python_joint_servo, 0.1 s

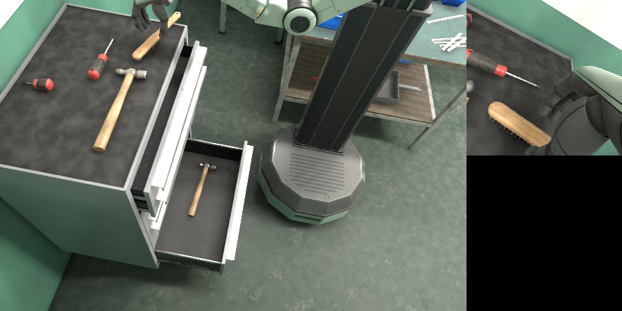R joints 84 45 69 -8 -78 21, 154 -766 1044, 9 -2 -100, -24 -97 -1, 52, tips 19 20 149, 27 91 150, 5 91 150, -16 92 145. Torso joints 713. Camera 1044 -406 1816, -53 -2 -85, -17 98 8
arm.servo_j([1.470, 0.786, 1.207, -0.139, -1.362, 0.361])
arm.gripper.move(0.052)
arm.move_thumb(0.019, 0.020, 0.149)
arm.move_index(0.027, 0.091, 0.150)
arm.move_middle(0.005, 0.091, 0.150)
arm.move_ring(-0.016, 0.092, 0.145)
torso.move(0.713)

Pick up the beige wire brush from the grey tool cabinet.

arm.servo_j([1.472, 0.792, 1.193, -0.148, -1.349, 0.373])
arm.move_thumb(0.019, 0.021, 0.149)
arm.move_middle(0.005, 0.092, 0.150)
